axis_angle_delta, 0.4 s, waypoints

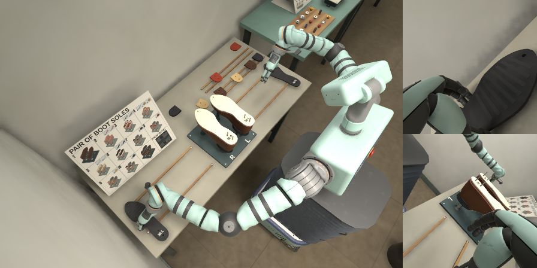R 498 -159 197, -1 0 -100, -4 100 0, 66, tips 12 0 104, 18 79 106, 3 78 105. L 475 702 20, 0 0 -100, 6 -100 0, 52, tips 12 -7 105, 17 -72 105, 3 -70 105. Base. Camera 170 682 1158, 32 -35 -88, -74 -68 -1

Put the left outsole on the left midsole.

right position: 0.0 0.0 0.0; thumb: 0.0 -0.1 0.0; index: 0.0 0.0 0.0; middle: 0.0 0.0 0.0
left position: 0.0 0.0 14.0; rotation: -0.42 0.30 0.86 0.3; gripper: 3.8; thumb: 0.1 -2.3 -0.3; index: 0.0 1.7 -0.2; middle: 0.0 0.7 -0.1
base: 0.0 0.0 0.0
